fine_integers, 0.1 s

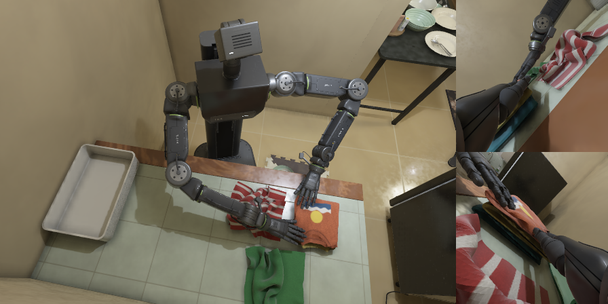R 595 128 865, 17 34 -93, 42 83 38, 25, tips 47 87 63, 22 121 81, 4 128 85, -15 121 82, -34 103 71. L 461 249 861, 36 -24 -90, -75 51 -43, 25, tips 47 -87 62, 22 -120 82, 4 -129 85, -15 -122 81, -33 -103 72. Base. Camera 738 -148 1909, -45 10 -89, 17 98 2
59530,12825,86478,6979,29144,5706,2466,4692,8722,6252,2248,12054,8143,368,12843,8523,-1488,12147,8193,-3364,10336,7125,46146,24913,86075,-13491,25388,-5708,2485,4671,-8735,6247,2247,-12045,8179,373,-12915,8546,-1503,-12191,8093,-3330,-10300,7159,0,0,0

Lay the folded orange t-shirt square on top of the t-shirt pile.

59562,12808,85982,6969,29255,5403,990,4760,8729,6271,2230,11352,8867,457,12539,8836,-1467,12074,8274,-3321,10260,7166,46118,24992,85982,-13714,25525,-5437,968,4669,-8749,6247,2094,-11765,8500,364,-12247,9259,-1475,-11904,8414,-3338,-10330,7138,16,-2,1
